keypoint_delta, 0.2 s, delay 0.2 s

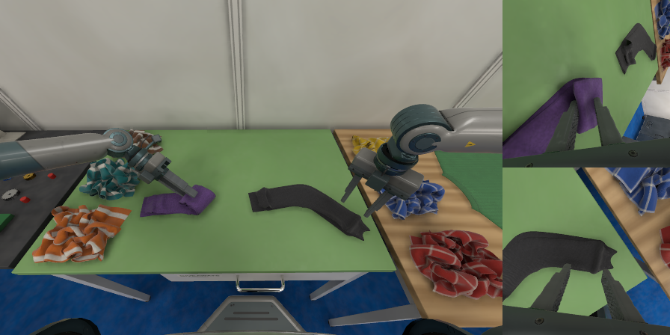R 298 462 272, 0 100 0, 71 0 -70, 56. L -206 530 351, 68 70 -21, 66 -72 -21, 28. Base. Head 0 48. Camera 1370, 0 75 67, 100 0 0

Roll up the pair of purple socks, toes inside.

R500500500 L485488506491511501488507501 B500500500
